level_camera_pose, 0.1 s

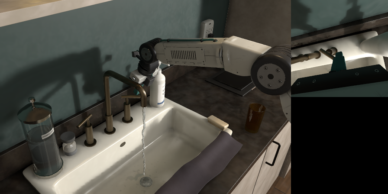R -30 613 993, -28 93 26, 68 0 73, 0. Camera 1634, 1 54 84, 100 -1 0
R493653498472593526568500573000

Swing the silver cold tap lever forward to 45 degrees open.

R493645498472593526568500573040
